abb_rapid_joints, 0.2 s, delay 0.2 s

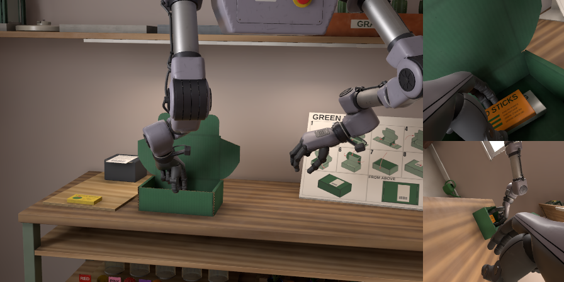R joints -50 15 129 67 -58 -110, 156 -155 134, 40 24 -89, -3 97 25, 26, tips 15 26 124, 22 67 125, 5 67 125, -11 40 66, -27 38 60. L joints -35 -1 110 24 -44 -31, 238 207 42, -4 -10 -99, -94 33 0, 45, tips 15 -16 124, 23 -76 126, 5 -77 126, -12 -43 55, -28 -40 50. Torso joints 623. Base. Camera -1378 348 495, 97 -14 -18, -14 -99 2
T_ROB_R: MoveAbsJ [-49.8,15.2,129.5,66.6,-58.0,-109.9], vmax, fine, tool0;
T_ROB_R: g_MoveTo 25.9;
T_ROB_R: Set_thumb [15.2,26.2,124.2];
T_ROB_R: Set_index [22.3,67.1,124.9];
T_ROB_R: Set_middle [5.0,67.2,125.4];
T_ROB_R: Set_ring [-11.3,39.8,66.2];
T_ROB_R: Set_little [-27.1,38.1,59.9];
T_ROB_L: MoveAbsJ [-35.1,-0.8,110.5,23.7,-43.9,-30.7], vmax, fine, tool0;
T_ROB_L: g_MoveTo 45.5;
T_ROB_L: Set_thumb [14.5,-15.9,124.4];
T_ROB_L: Set_index [23.1,-76.1,125.7];
T_ROB_L: Set_middle [5.0,-76.6,125.5];
T_ROB_L: Set_ring [-11.8,-43.0,55.5];
T_ROB_L: Set_little [-27.8,-40.2,50.5];
Set_torso [623.0];
Set_base [0.0,0.0,0.0];

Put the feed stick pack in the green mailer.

T_ROB_R: MoveAbsJ [-49.8,15.3,129.4,66.7,-58.0,-109.9], vmax, fine, tool0;
T_ROB_R: g_MoveTo 26.2;
T_ROB_R: Set_thumb [15.3,26.7,123.8];
T_ROB_R: Set_index [22.2,67.3,125.0];
T_ROB_R: Set_middle [5.0,67.1,125.8];
T_ROB_R: Set_ring [-11.3,40.0,67.0];
T_ROB_R: Set_little [-27.1,38.0,60.0];
T_ROB_L: MoveAbsJ [-34.6,-0.8,108.8,24.1,-42.8,-31.3], vmax, fine, tool0;
T_ROB_L: g_MoveTo 50.7;
T_ROB_L: Set_thumb [14.5,-13.8,124.4];
T_ROB_L: Set_index [23.1,-77.8,125.7];
T_ROB_L: Set_middle [5.0,-78.3,125.5];
T_ROB_L: Set_ring [-11.6,-42.4,56.0];
T_ROB_L: Set_little [-27.3,-39.5,51.0];
Set_base [0.0,-0.1,0.0];
